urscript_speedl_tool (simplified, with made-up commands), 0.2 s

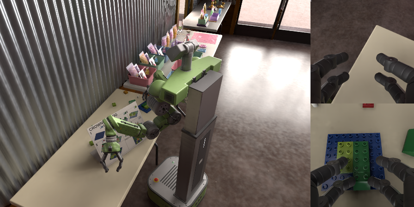R -63 1234 1667, -40 80 -45, -76 -1 65, 44, tips 18 -30 147, 18 30 147, -18 16 144, -18 -19 144. L -229 1052 787, 6 77 -64, -100 0 -9, 43, tips 18 30 146, 18 -30 147, -18 -30 147, -18 30 147. Base. Camera 1279, 0 60 80, 100 -1 0

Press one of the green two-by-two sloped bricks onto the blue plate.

right: speedl(in_tool([0.025, 0.001, -0.032, -0.02, -0.02, -0.01]), a=5)
right: rq_move(166)
right: set_thumb([0.000, 0.000, 0.000])
right: set_index([0.000, 0.000, 0.000])
right: set_middle([0.000, 0.000, 0.000])
right: set_ring([0.000, 0.000, 0.000])
left: speedl(in_tool([-0.003, 0.002, -0.003, 0.00, 0.00, 0.00]), a=5)
left: rq_move(167)
left: set_thumb([0.000, 0.000, 0.000])
left: set_index([0.000, 0.000, 0.000])
left: set_middle([0.000, 0.000, 0.000])
left: set_ring([0.000, 0.000, 0.000])
set_base([0.000, 0.000, 0.00])
